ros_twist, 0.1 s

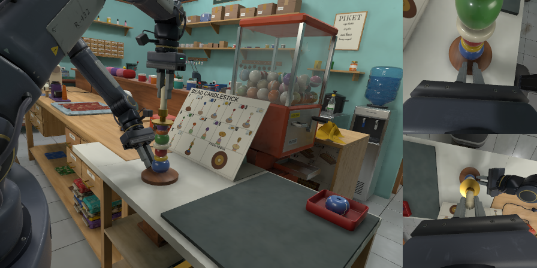R 516 84 270, 0 0 -100, -26 97 0, 19. L 506 130 34, 14 -64 -76, -98 -21 0, 13. Base. Camera 103 -543 355, 66 71 -26, 75 -66 9

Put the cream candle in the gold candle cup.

right_twist: {linear: {x: 0.000, y: 0.000, z: 0.000}, angular: {x: 0.00, y: 0.00, z: 0.00}}
right_gripper: {position: 0.013}
left_twist: {linear: {x: 0.000, y: 0.000, z: 0.000}, angular: {x: 0.00, y: 0.00, z: 0.00}}
left_gripper: {position: 0.013}
cmd_vel: {linear: {x: 0.000, y: 0.000}, angular: {z: 0.00}}
